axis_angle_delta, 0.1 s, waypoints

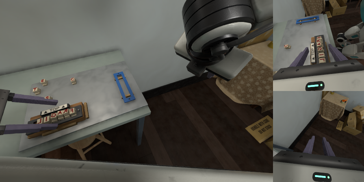R 420 -200 195, 48 -47 -74, -70 -72 0, 35. L 300 318 67, 32 -64 -70, -90 -43 -2, 90. Base. Camera 143 4 442, 59 3 -80, 5 -100 0

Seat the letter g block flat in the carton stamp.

right position: 0.0 0.0 0.0; rotation: 0.46 0.45 -0.76 0.5
left position: 0.0 -0.3 2.9; rotation: 0.46 0.88 -0.09 6.5; gripper: 5.0
base: 0.0 0.0 0.0
